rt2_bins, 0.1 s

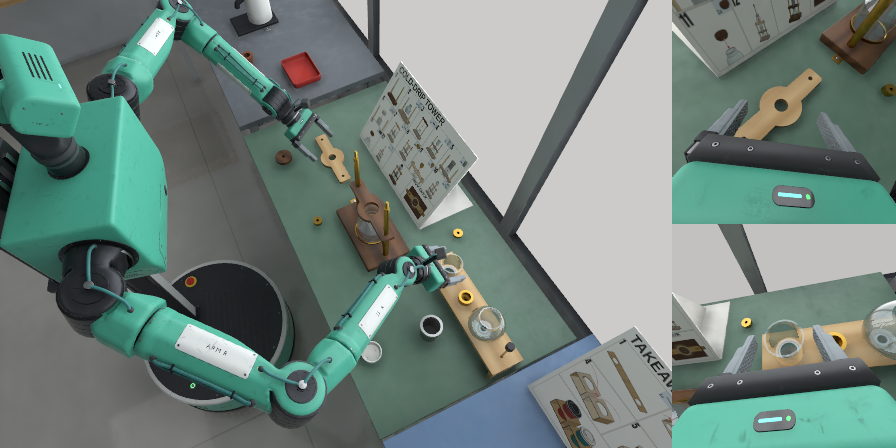R 812 -172 122, 78 21 -59, 26 -96 -1, 82. L 547 359 59, 57 -46 -68, -63 -78 -1, 104. Base. Camera 514 -610 1215, 2 50 -87, 98 -18 -8

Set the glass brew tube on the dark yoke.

0 130 128 122 128 128 128 64 128 128 128 128 128 128 15 128 128 128
